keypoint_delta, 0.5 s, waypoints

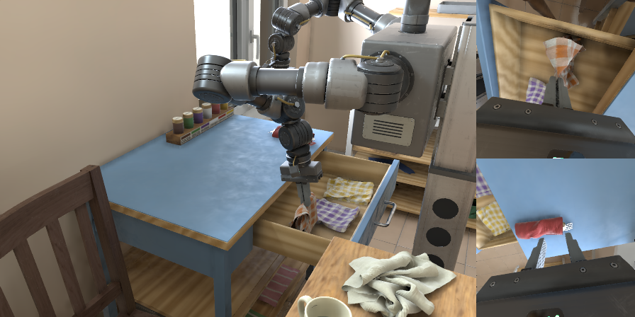R 153 466 1509, 1 100 1, -87 0 49, 38. L 194 637 1049, 18 98 -10, -85 21 48, 3. Base. Camera 1385, 0 43 90, 100 1 0

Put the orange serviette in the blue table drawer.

R500500500 L554561470514497492506497496 B500500500
